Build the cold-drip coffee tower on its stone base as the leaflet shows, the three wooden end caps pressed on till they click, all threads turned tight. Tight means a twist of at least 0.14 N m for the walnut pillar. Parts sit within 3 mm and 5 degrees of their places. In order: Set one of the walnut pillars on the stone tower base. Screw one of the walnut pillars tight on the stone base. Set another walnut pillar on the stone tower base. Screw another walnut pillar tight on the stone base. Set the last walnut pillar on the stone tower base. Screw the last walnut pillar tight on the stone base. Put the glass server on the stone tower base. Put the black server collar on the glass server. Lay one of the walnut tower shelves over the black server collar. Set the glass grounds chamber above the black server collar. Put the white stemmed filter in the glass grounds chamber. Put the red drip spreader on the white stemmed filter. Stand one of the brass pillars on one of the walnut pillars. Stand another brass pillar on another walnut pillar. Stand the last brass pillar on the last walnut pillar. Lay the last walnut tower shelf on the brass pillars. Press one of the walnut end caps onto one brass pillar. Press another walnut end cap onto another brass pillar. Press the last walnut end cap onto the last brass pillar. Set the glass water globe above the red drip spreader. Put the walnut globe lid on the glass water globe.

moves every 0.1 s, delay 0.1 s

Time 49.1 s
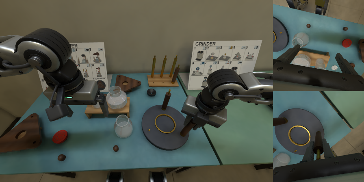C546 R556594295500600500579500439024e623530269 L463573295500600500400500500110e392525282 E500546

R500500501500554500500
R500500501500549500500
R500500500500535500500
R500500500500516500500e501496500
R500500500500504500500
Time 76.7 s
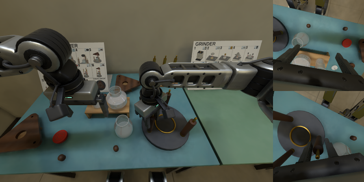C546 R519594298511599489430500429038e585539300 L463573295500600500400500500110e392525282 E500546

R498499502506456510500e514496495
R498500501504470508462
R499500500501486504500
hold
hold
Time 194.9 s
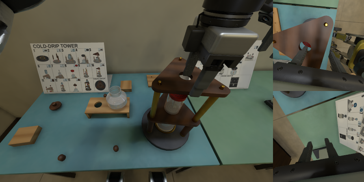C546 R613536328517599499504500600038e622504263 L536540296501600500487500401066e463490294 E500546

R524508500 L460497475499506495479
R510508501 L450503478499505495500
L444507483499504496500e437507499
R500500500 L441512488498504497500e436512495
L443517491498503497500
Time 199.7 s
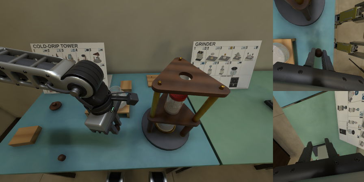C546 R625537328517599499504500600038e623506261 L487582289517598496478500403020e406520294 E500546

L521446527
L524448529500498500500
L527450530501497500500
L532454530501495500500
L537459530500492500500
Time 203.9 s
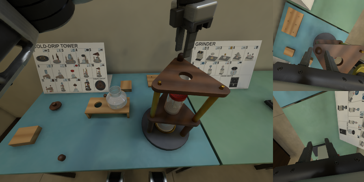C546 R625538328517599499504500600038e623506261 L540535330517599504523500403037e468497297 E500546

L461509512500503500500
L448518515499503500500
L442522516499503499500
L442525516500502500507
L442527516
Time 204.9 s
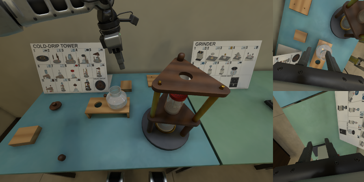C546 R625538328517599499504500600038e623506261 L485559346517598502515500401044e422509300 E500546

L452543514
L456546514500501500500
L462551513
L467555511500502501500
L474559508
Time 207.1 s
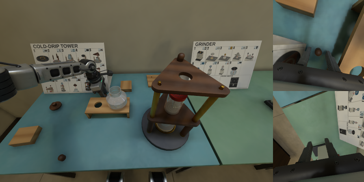C546 R625538328517599499504500600038e623506261 L455619355517598501510500400044e411541296 E500546

hold
L501500500501500500460
L500500500501500500460
L500500500500500500460
hold
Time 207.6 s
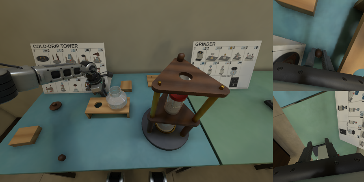C546 R625538328517599499504500600038e623506261 L455620355517598502510501400021e411541296 E500546

hold
hold
L501484499
L502467498
L507451495
L514443490
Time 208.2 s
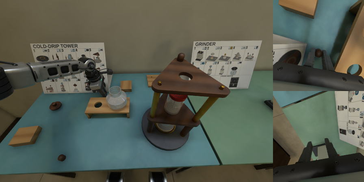C546 R625538328517599499504500600038e623506261 L455613355517598502510501400021e409538295 E500546

L520441485
L525444481
L530447477e502471500
L534450474
L536453472
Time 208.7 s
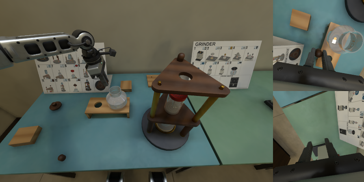C546 R625538328517599499504500600038e623506261 L467583346517598502510501400021e407523294 E500546

L538456471
L541459470
L542461469
L542462468
L543463468
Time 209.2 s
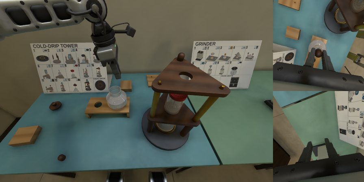C546 R625537328517599499504500600038e623506261 L488559330517599502510501400021e414510296 E500546

L545465468e533474504
L546466469e536473502
L547467469e540475500
L549469469e543477498
L551473471
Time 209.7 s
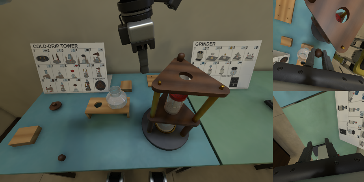C546 R625538328517599499504500600038e623506261 L512540313517599502510500400021e433496298 E500546

L553476472
L557484475
L559493479
L557502483
L550508487
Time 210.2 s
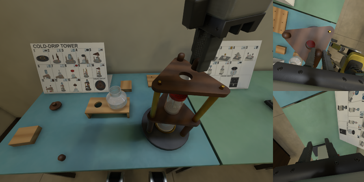C546 R625538328517598499504500600038e623506261 L542530299517599502510500400021e461488294 E500546

L532514492
L515517497
L504512501
hold
hold
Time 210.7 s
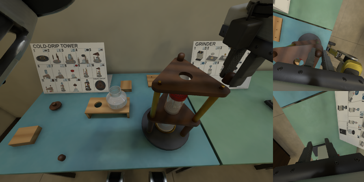C546 R625538328517599499504500600038e623506261 L557536294517598502510500400021e476491290 E500546

L500500500
L500502500
L500508500
L500515500
L500518500
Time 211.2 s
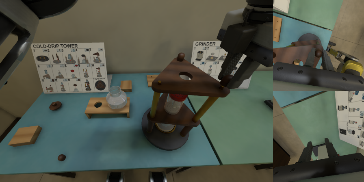C546 R625538328517599499504500600038e623506261 L557538295517598502510500400021e476492291 E500546

L500516500
L499512500
hold
hold
hold
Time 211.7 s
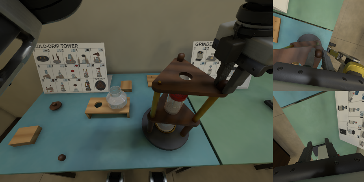C546 R625538328517599499504500600038e624506261 L557542295519598502510500400021e475494293 E500546

L500503500
L500498501
L500496500
hold
hold
hold
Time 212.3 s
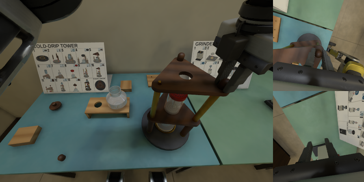C546 R625537328517599499504500600038e623506261 L557541295518598502510500400021e475493292 E500546

L500501500
L500503500500500500517
hold
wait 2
L500498500
L500487500
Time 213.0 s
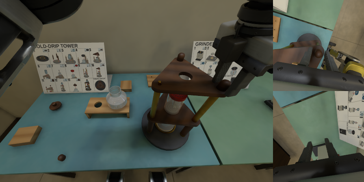C546 R625538328517599499504500600038e623506261 L557542295518598502510500400038e475493292 E500546

L498476500
L489478502500501499500
L476487504500501499507
L459495507500502498500
L446500508500502497500e441497513
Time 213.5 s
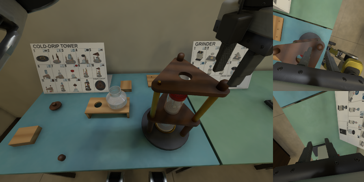C546 R625538328517599499504500600038e623506261 L552533295518598502509500400045e470490292 E500546

L439503509500502497500
L438505509500502498500
L438506508500502498500
L438508507
L437510504499502499500
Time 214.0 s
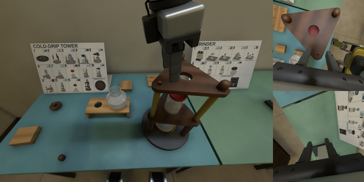C546 R625538328517599499504500600038e623506261 L520535300524597502505501400045e436493297 E500546

L438512501499502498500
L438514496500502498500e439521476
L439515492500502499500e442521469
L441517488500502499500e444525463
L442519484499502499500e448528457
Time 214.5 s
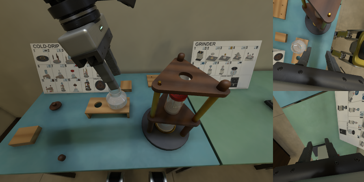C546 R625538328517599499504500600038e623506261 L487541299528596501502501400045e402504286 E500546

L443521480499502499500e452528449
L445523477500502499500
L448525475500501499500
L450528474499501499500
L453533474499502499500
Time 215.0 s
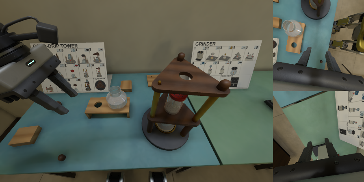C546 R625537328517599499504500600038e623506261 L457553289531595500499501400045e378519257 E500546

L456538475500502499500
L462545479500501499500
L467550483
Re500500500 L474555486e508505457
L480558488500501500500
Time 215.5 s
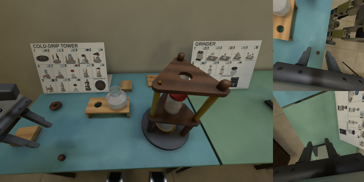C546 R625537328517599499504500600038e623506261 L435575277534594499497500400045e374529219 E500546

L486559492
L490557495500500500500
L495548497
L498535499
L499518500
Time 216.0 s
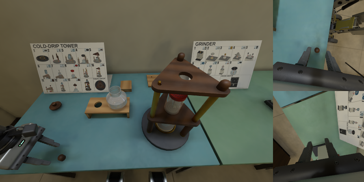C546 R625538328517599499504500600038e623506261 L428606272535594498496500400045e375528215 E500546

hold
hold
hold
hold
hold
L500505501
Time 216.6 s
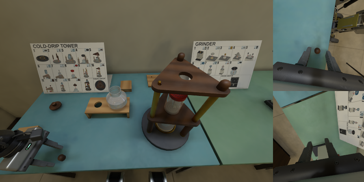C546 R625538328517599499504500600038e623506261 L428610272534594499496500400045e374528218 E500546

L500511501
L500513500
L500512500
L500515501
L500518500
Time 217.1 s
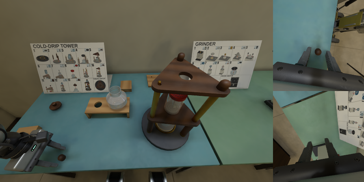C546 R625538328517599499504500600038e623506261 L428616273534594499496500400045e374528221 E500546

L500513500
hold
hold
L500499500500500500460
L500500500500500500460
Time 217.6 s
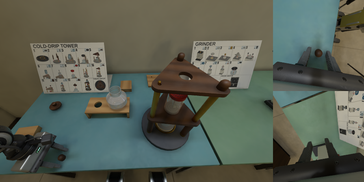C546 R625538328517599499504500600038e623506261 L428620273534594499496500400045e373529225 E500546

L500500500500500500460
L500500500500500500490
L500500500500500500490
L500500500500500500490
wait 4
L503486503e502501493
L508471507e501501490
L516458514e500502499
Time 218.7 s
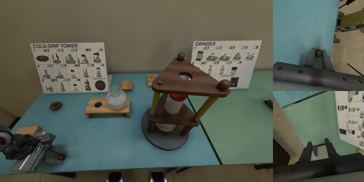C546 R625538328517599499504500600038e623506261 L428618273534594499496500400020e373529224 E500546

L524451521
L529448525
L532448525
L537449523
L541451520
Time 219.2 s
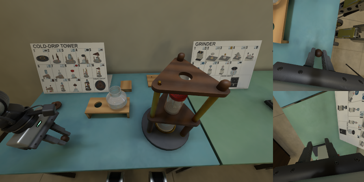C546 R625538328517599499504500600038e623506261 L441592284534594499496500400020e373529233 E500546

L545454517
L548456515e518476560
L551457512
L552458510
L553461509
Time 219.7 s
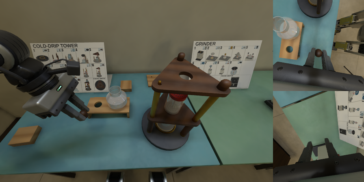C546 R625537328517598499504500600038e623506261 L465567293534594499496500400020e381519264 E500546

L554462508
L555463506e548468539
L556463506e550467532
L556464506e552469525
L555466506
